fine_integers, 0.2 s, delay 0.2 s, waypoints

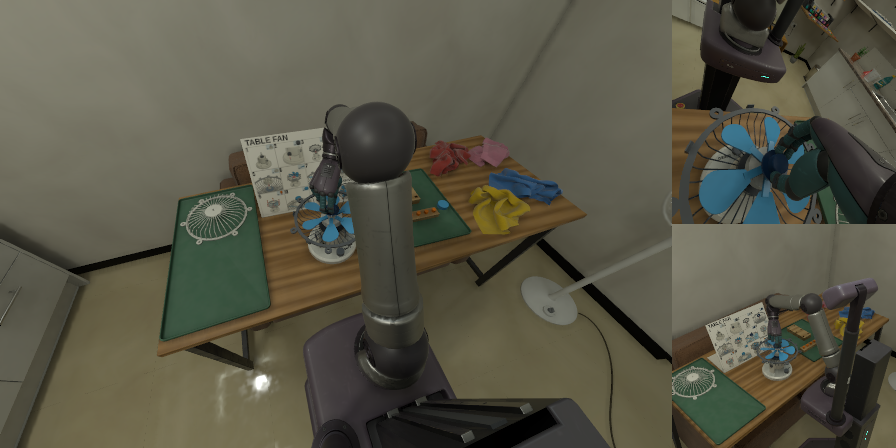R 460 7 204, 0 0 -100, -80 60 0, 23, tips 15 26 124, 24 64 125, 7 64 125, -10 42 56, -22 42 51. Base. Camera 14 131 707, 59 -18 -79, -30 -95 0
45999,669,20412,13964,-28116,-28,2333,1501,2570,12425,2365,6376,12535,662,6431,12541,-1045,4227,5583,-2203,4179,5054,0,0,0

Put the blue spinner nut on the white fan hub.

45815,789,19176,13152,-28496,-21,721,1700,4528,11821,2265,5376,12235,562,5531,12141,-1067,4249,5559,-2163,4177,5047,-37,-81,-1
